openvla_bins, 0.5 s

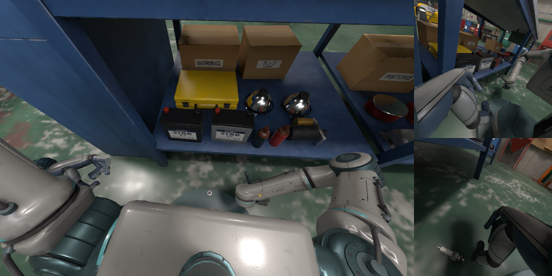R 271 283 736, 5 27 96, 98 15 -9, 14, tips 17 24 104, 17 71 105, 6 37 87, -9 31 79, -18 33 70. L -315 131 428, 70 67 24, -55 72 -42, 8, tips 18 -29 104, 18 -67 105, 7 -36 86, -8 -32 78, -18 -32 70. Camera 880, 0 -51 -86

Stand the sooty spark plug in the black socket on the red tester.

105 139 157 128 129 130 40 128 128 128 128 128 128 128 128 128 128 128 128 128 128 128 128 128 128 128 128 128 20 128 128 128 128 128 128 128 128 128 128 128 128 128 128 128
